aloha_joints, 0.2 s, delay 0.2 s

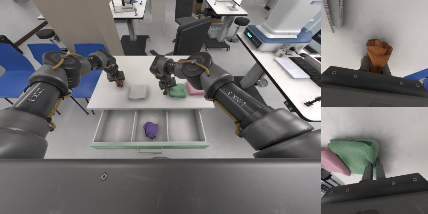R joints 84 -15 -128 39 -68 2 -35, 659 -76 824, 26 -28 -92, -6 95 -31, 10. L joints 83 17 -121 42 -47 4 -42, 742 321 818, 34 8 -94, -23 97 0, 22. Torso joints 753. Base. Camera 118 0 1435, 53 0 -85, 0 -100 0
[1.452, 0.299, -2.113, 0.738, -0.827, 0.074, -0.727, 0.20, 1.464, -0.260, -2.236, 0.687, -1.185, 0.032, -0.614, 0.09, 0.753, 0.000, 0.000, 0.000]

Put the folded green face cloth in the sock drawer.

[1.475, 0.313, -2.105, 0.774, -0.846, 0.062, -0.719, 0.16, 1.497, -0.233, -2.212, 0.749, -1.203, 0.021, -0.598, 0.04, 0.753, 0.000, 0.000, 0.000]
